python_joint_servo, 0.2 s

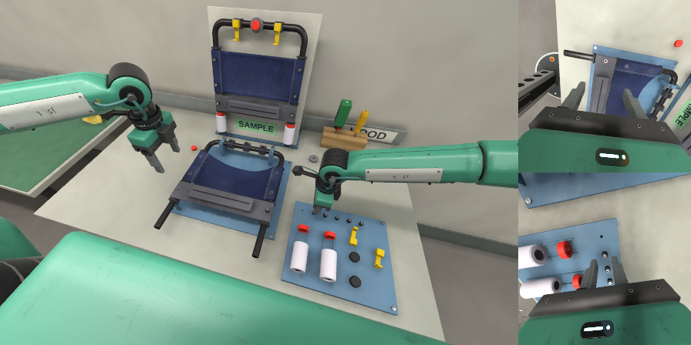R joints 92 27 -116 109 -97 66 -6, 498 -82 868, 0 -1 -100, 100 0 0, 27. L joints 112 77 -109 128 -85 89 -41, 430 369 1050, 0 0 -100, 100 -1 0, 72. Torso joints 669. Base. Head 15 51. Camera 129 21 1455, 61 16 -78, 26 -97 0
right.servo_j([1.607, 0.464, -2.030, 1.902, -1.699, 1.146, -0.106])
right.gripper.move(0.027)
left.servo_j([1.950, 1.349, -1.894, 2.229, -1.483, 1.559, -0.714])
left.gripper.move(0.072)
torso.move(0.669)
base.move(0.000, 0.000, 0.000)
head.move(0.262, 0.885)

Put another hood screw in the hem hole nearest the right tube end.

right.servo_j([1.599, 0.463, -2.034, 1.897, -1.708, 1.141, -0.104])
